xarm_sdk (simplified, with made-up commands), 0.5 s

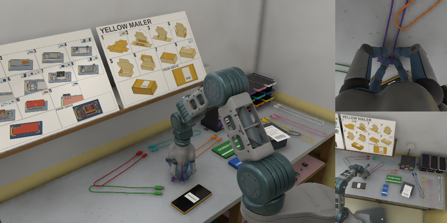R 555 -85 24, 8 -9 -99, -100 5 -9, 28, tips 0 -25 158, 25 0 157, 0 22 160, -16 0 158. Base. Camera 37 814 854, 48 -74 -47, -85 -53 -1
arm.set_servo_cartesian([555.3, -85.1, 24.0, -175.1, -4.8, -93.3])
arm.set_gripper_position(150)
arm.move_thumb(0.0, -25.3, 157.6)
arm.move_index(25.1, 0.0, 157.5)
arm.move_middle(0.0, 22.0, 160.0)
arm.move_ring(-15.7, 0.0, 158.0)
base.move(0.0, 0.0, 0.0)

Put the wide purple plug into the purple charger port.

arm.set_servo_cartesian([545.7, -76.9, 37.8, -175.1, -4.8, -72.7])
arm.set_gripper_position(17)
arm.move_thumb(0.0, -25.4, 157.7)
arm.move_index(25.4, 0.0, 157.6)
arm.move_middle(0.0, 7.1, 153.6)
arm.move_ring(-6.1, 1.0, 153.7)
base.move(0.2, 0.0, 0.0)
